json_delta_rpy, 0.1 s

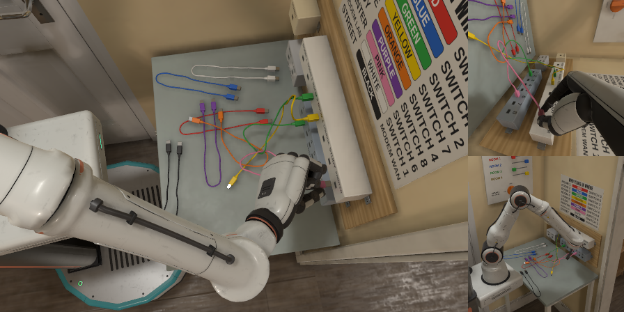R 652 -151 243, 78 -7 -62, 12 99 4, 0, tips 20 52 177, 22 83 179, 9 63 92, -14 60 82, -31 58 74. Camera 451 -270 920, 7 32 -95, 97 -24 -1

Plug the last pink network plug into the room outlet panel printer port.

{"arm": {"position": {"x": 2.0, "y": -1.7, "z": -0.2}, "rotation": {"roll": 0.3, "pitch": 1.1, "yaw": -0.5}}}
